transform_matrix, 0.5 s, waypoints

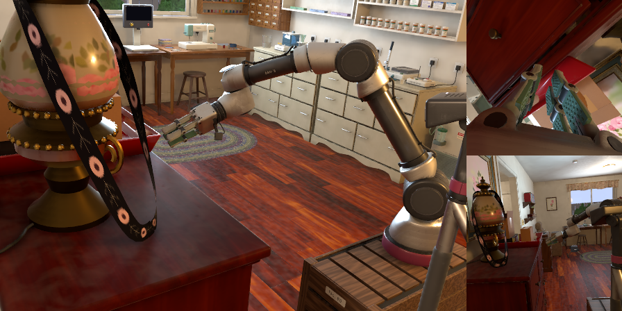R 770 477 1132, 9 92 -38, -49 38 79, 19. Camera -382 1047 1579, 76 -53 -36, -55 -83 6
matrix: -0.869 -0.486 0.093 0.770 -0.114 0.379 0.918 0.477 -0.481 0.788 -0.385 1.132; gripper: 0.019

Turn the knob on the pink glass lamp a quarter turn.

matrix: -0.528 -0.847 0.061 0.732 -0.015 0.081 0.997 0.502 -0.849 0.526 -0.056 1.227
